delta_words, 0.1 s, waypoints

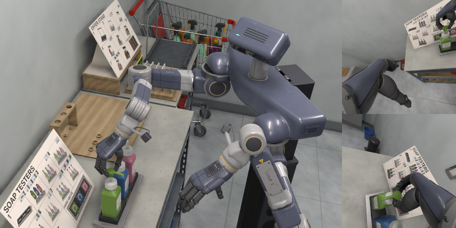R -142 1047 1143, 0 100 0, -81 0 -58, 22, tips 14 25 124, 24 61 125, 7 63 125, -10 43 56, -22 42 51. L 143 905 889, 0 100 0, 96 0 29, 96, tips 15 12 123, 21 -106 124, 4 -106 125, -13 -107 122, -28 -104 102. Base. Camera 1286, 4 57 82, 100 -6 0

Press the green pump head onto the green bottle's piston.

R right 1 ccw 1 open 12t500493500i500510500m500509500r500499501l501499501 L right 0 tipaway 0 B500500500
